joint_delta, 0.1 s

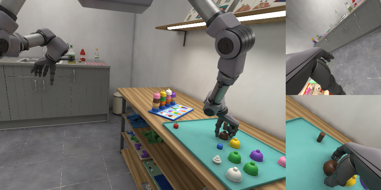R joints -45 28 74 -24 -40 129, 33 -583 808, 0 0 -100, 0 -100 0, 59, tips 15 9 125, 24 84 126, 5 82 125, -11 40 66, -27 38 59. L joints -30 23 132 157 76 -125, 312 333 1008, 9 22 -97, -76 -61 -21, 96, tips 15 12 123, 26 -105 124, 5 -106 125, -16 -106 122, -40 -102 103. Torso joints 662. Base. Camera -678 14 1211, 94 -20 -27, -19 -98 8

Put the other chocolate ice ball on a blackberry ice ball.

R508496488494506501483t500509500i499490500m500489500r500500500l500500500 L500500500500500500500 B500500500
